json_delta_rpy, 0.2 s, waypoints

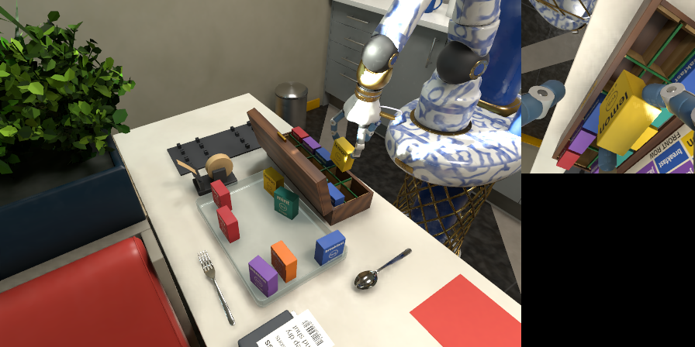R 332 -62 162, -1 -13 -99, 100 -6 0, 73, tips 0 -50 146, 36 21 147, -37 21 147. Base. Camera 884 426 674, -36 -66 -66, -86 51 -4

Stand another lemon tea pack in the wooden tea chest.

{"arm": {"position": {"x": 0.0, "y": 1.0, "z": -7.4}, "rotation": {"roll": -0.5, "pitch": 0.0, "yaw": -0.5}, "grip": 0.41, "thumb": {"thumb_x": 0.0, "thumb_y": -0.6, "thumb_z": -0.5}, "index": {"index_x": -9.8, "index_y": -1.8, "index_z": -1.0}, "middle": {"middle_x": 10.0, "middle_y": -2.1, "middle_z": -1.4}}, "base": {"forward": 0.0, "left": 0.1, "turn_left": 0.0}}
